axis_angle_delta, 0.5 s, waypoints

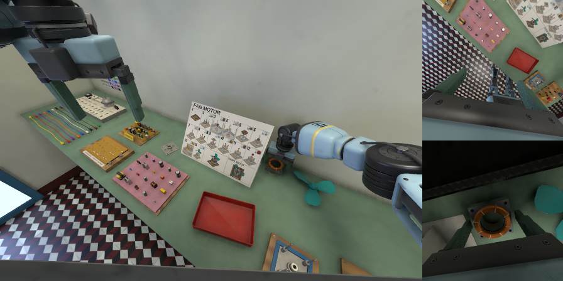R 608 -310 34, -1 -1 -100, -50 -87 2, 94. L 377 212 463, 0 0 -100, 0 -100 0, 110. Base. Head 2 42. Camera 145 3 608, 74 2 -67, 3 -100 0

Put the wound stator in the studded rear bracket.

right position: 0.0 0.0 -0.9; rotation: 0.06 -1.00 0.03 0.2; gripper: 7.2
left position: 0.0 0.0 0.0
base: 0.0 0.0 0.0
